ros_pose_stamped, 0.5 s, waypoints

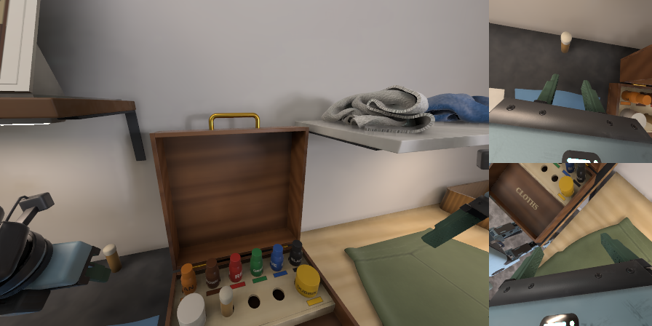R 350 -336 179, 21 40 -89, 88 -47 -1, 110. L 481 236 103, 50 0 -87, 1 -100 1, 45. Base. Head -9 20. Camera 238 -14 395, 93 -14 -34, -15 -99 0
right_pose: {position: {x: 0.3502, y: -0.3357, z: 0.1789}, orientation: {x: -0.835, y: -0.498, z: -0.198, w: 0.122}}
right_gripper: {position: 0.1100}
left_pose: {position: {x: 0.4810, y: 0.2362, z: 0.1027}, orientation: {x: 0.967, y: 0.006, z: 0.256, w: 0.003}}
left_gripper: {position: 0.0448}
base: {forward: 0.0000, left: 0.0000, turn_left: 0.000}
head: {pan: -0.149, tilt: 0.350}

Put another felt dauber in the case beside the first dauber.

right_pose: {position: {x: 0.3504, y: -0.3360, z: 0.1786}, orientation: {x: -0.835, y: -0.498, z: -0.198, w: 0.122}}
left_pose: {position: {x: 0.5567, y: 0.2606, z: 0.0616}, orientation: {x: 0.965, y: 0.018, z: 0.262, w: -0.002}}
left_gripper: {position: 0.0478}
